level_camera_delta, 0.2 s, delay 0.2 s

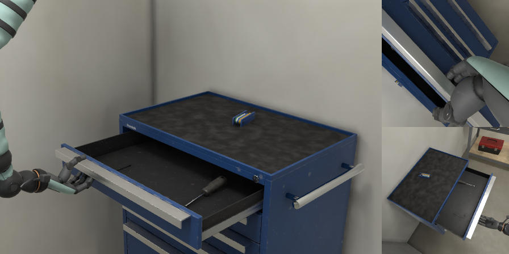R -294 608 1311, 57 -38 73, 38 91 17, 42, tips 15 19 124, 23 76 125, 5 75 125, -13 74 121, -34 76 109. Base. Camera 691, 0 35 94, 100 -1 0

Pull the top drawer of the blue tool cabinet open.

R498502498499500500497t500498500i499491499m500502500r500503500l499501500 B500500500
